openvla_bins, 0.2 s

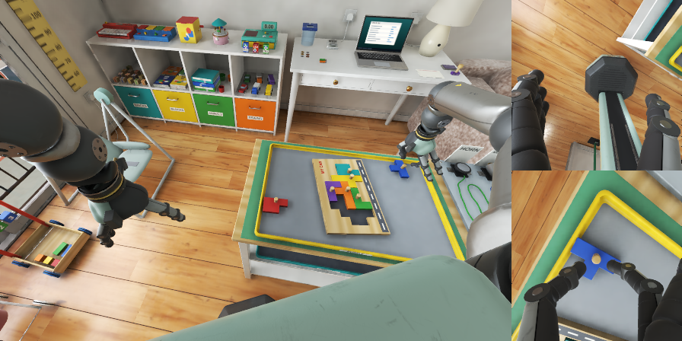R 609 -42 822, 23 54 81, 47 67 -58, 26, tips 0 -23 145, 23 102 129, 0 21 146, -23 102 130. L -248 120 463, 0 62 79, 97 -19 15, 126, tips 0 76 145, 23 -74 147, 0 -74 147, -23 -74 147. Base. Camera 695, 0 -61 -79

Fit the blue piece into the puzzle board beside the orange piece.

128 130 130 128 128 128 54 128 128 128 128 128 128 128 128 128 128 128 128 128 128 128 128 128 128 255 128 128 128 128 128 128 128 128 128 128 128 128 128 128 128
